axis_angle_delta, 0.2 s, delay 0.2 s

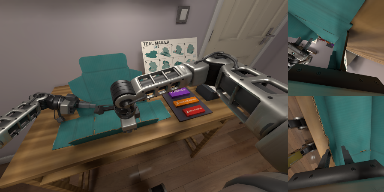R 373 -33 50, 17 0 -99, 99 0 17, 35. L 541 117 54, -8 -94 -33, 97 0 -23, 3. Base. Head -17 41. Camera 120 -25 434, 72 -22 -66, -29 -96 0

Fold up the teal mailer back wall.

right position: -0.6 -0.7 3.7; rotation: 0.68 -0.48 -0.56 0.6; gripper: 6.0
left position: -0.9 0.0 0.1; rotation: -0.02 -1.00 0.01 10.5; gripper: 0.1
base: 0.0 0.0 0.0
head: 0.1 0.0
